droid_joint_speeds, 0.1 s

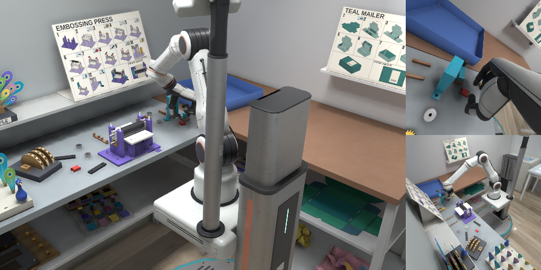R joints 21 22 103 -63 73 92, 533 -318 39, 1 0 -100, -33 -94 0, 16, tips 24 40 154, 24 93 157, 9 62 105, -14 57 94, -31 55 84. Torso joints 401. Base. Camera -752 971 889, 60 -66 -46, -73 -68 2

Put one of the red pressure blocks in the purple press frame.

[0.00, 0.06, -0.01, 0.00, -0.04, 0.05, 0.88, 0.000, 0.000, 0.000, 0.000, 0.000, 0.000, 0.000, 0.000, 0.000, 0.000, 0.000, 0.000, 0.000, 0.000, 0.000, 0.000, 0.000, 0.000, 0.00]
